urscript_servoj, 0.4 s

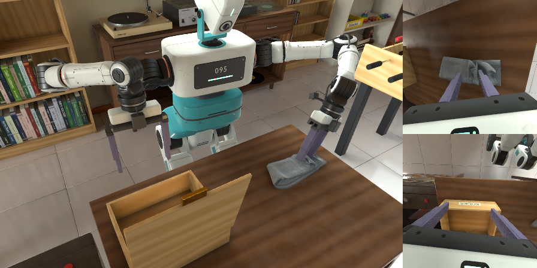R joints 146 74 -121 118 -73 97 -139, 383 -355 152, 17 0 -98, 0 100 0, 128. L joints 107 58 -106 107 -68 64 -123, 464 176 40, 9 -42 -90, -20 88 -43, 50. Torso joints 221. Base. Camera 996 -451 718, -72 32 -62, 40 92 0
servoj([2.5566, 1.3002, -2.1092, 2.0526, -1.2788, 1.7012, -2.4288]) # right
rq_move(0) # right
servoj([1.8720, 1.0066, -1.8557, 1.8725, -1.1909, 1.1198, -2.1485]) # left
rq_move(155) # left
set_torso([0.221])
set_base([0.000, 0.000, 0.0000])

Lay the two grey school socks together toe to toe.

servoj([2.5569, 1.3017, -2.1093, 2.0531, -1.2793, 1.7017, -2.4293]) # right
servoj([1.9028, 0.9931, -1.8553, 1.8703, -1.1988, 1.1664, -2.1254]) # left
set_base([0.000, 0.000, -0.0001])
